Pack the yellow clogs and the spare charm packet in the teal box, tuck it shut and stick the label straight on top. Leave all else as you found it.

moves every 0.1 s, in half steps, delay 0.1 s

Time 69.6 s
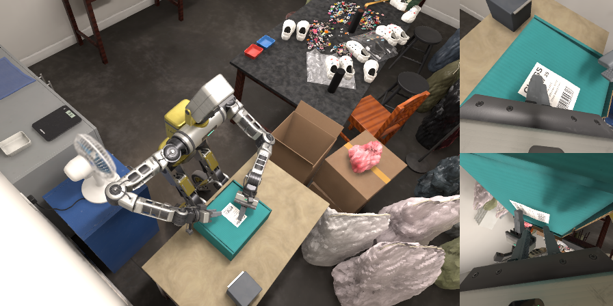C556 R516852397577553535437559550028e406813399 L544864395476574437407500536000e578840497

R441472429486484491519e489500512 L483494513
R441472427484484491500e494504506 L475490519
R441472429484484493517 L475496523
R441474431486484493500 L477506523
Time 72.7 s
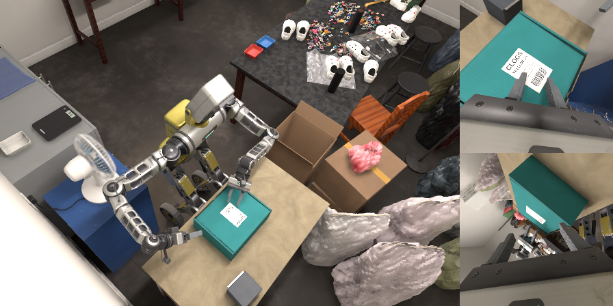C556 R491841368574553541436574521090e404814401 L537852412478575437405500533039e585836505

L562436541504490498518
L555444534502490500500
L547454528502492500506
L533468519
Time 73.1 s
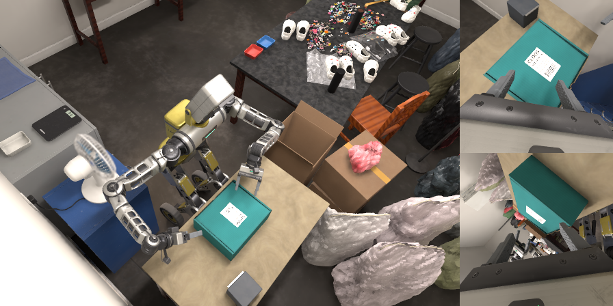C556 R491841368574553541436574521090e404814401 L551838421484576437403500525084e591829512

L519482513502498500500
L510492506500498500500
L502498500
hold
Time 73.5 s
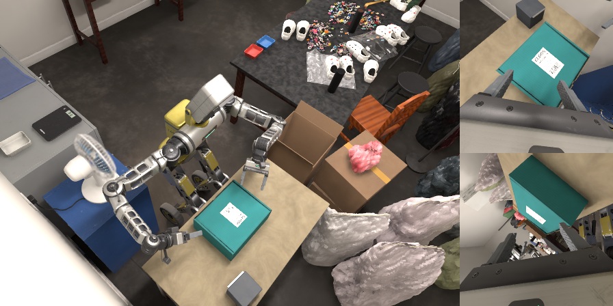C556 R491841368574553541436574521090e404814401 L556833424485577437403500523090e592826515

hold
hold
hold
hold
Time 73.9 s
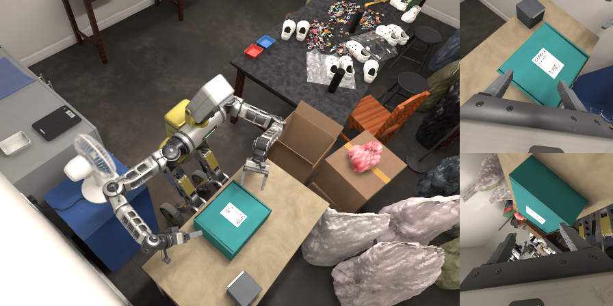C556 R491841368574553541436574521090e404814401 L556834424485576437403500523090e592826515

hold
hold
hold
hold
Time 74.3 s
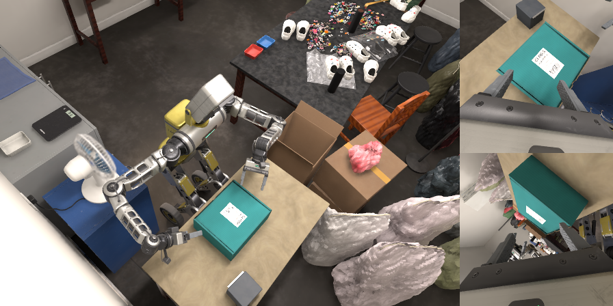C556 R491841368574553541436574521090e404814401 L556834424485576437403500523090e592826515

done
